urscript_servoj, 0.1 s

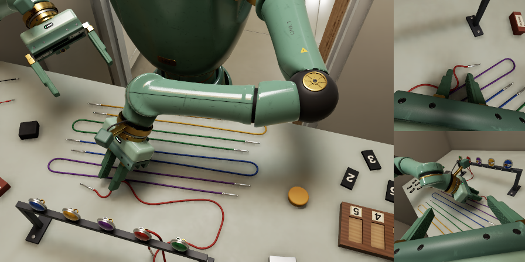R joints 69 43 -46 139 -137 71 10, 463 -26 190, 41 80 -45, 85 -51 -13, 110. L joints 97 36 -93 113 -152 77 39, 582 76 36, 53 -25 -81, -43 -90 0, 28. Torso joints 193. Camera 843 385 699, -54 -23 -81, -39 92 0
servoj([1.2046, 0.7459, -0.8064, 2.4196, -2.3951, 1.2346, 0.1680]) # right
rq_move(0) # right
servoj([1.6987, 0.6323, -1.6176, 1.9806, -2.6468, 1.3439, 0.6738]) # left
rq_move(190) # left
set_torso([0.193])

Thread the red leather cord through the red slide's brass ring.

servoj([1.2039, 0.7460, -0.8063, 2.4194, -2.3948, 1.2336, 0.1676]) # right
servoj([1.6827, 0.6283, -1.6212, 1.9713, -2.6616, 1.3315, 0.6779]) # left
